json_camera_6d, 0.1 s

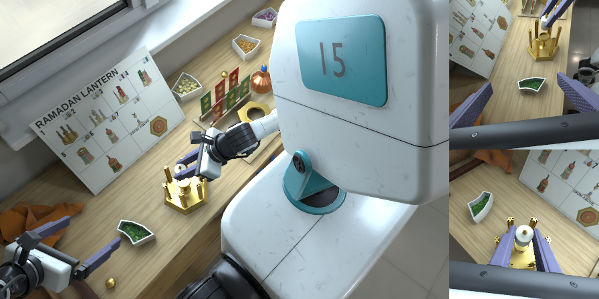R -126 59 908, -64 33 69, 10 -86 51, 33. L -314 195 738, 25 -16 96, 93 32 -19, 128. Base. Camera 978, 0 -51 -86
{"right": {"position": [-0.126, 0.059, 0.908], "rotation": [-0.763, -0.396, -0.511, 0.105, -0.856, 0.506], "gripper": 0.033}, "left": {"position": [-0.314, 0.195, 0.738], "rotation": [0.276, -0.934, -0.227, 0.929, 0.320, -0.186], "gripper": 0.128}, "base": [0.000, 0.000, 0.000]}

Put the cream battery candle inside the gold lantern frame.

{"right": {"position": [-0.125, 0.071, 0.931], "rotation": [-0.761, -0.396, -0.513, 0.104, -0.856, 0.506], "gripper": 0.000}, "left": {"position": [-0.314, 0.194, 0.738], "rotation": [0.276, -0.934, -0.227, 0.929, 0.320, -0.186], "gripper": 0.128}, "base": [0.000, 0.000, 0.000]}
